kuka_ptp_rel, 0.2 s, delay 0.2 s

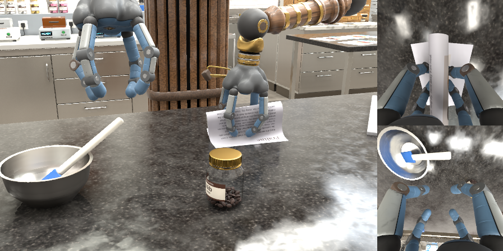R joints -20 96 98 72 97 73 75, 900 -419 1124, 31 1 -95, 59 78 20, 80, tips 0 -50 179, 50 0 179, 0 49 179, -50 0 179. L joints 20 75 -98 93 -104 79 -69, 644 -60 928, -2 -9 -100, -81 -58 6, 35, tips 0 25 180, 29 0 180, 0 -30 179, -31 0 179. Torso joints 418. Camera 1628 -487 1291, -91 26 -32, 27 96 -1

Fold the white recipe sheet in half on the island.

R: GRIP(79.9)
L: PTP_REL {A1 -0.51, A2 0.43, A3 -0.16, A4 -0.45, A5 0.26, A6 0.81, A7 0.06}
L: GRIP(15.8)
L: SET_thumb({thumb_x 0.0, thumb_y -1.9, thumb_z -0.2})
L: SET_index({index_x 0.1, index_y 0.0, index_z 0.6})
L: SET_middle({middle_x 0.0, middle_y -0.5, middle_z 0.6})
L: SET_ring({ring_x -0.3, ring_y 0.0, ring_z 0.5})
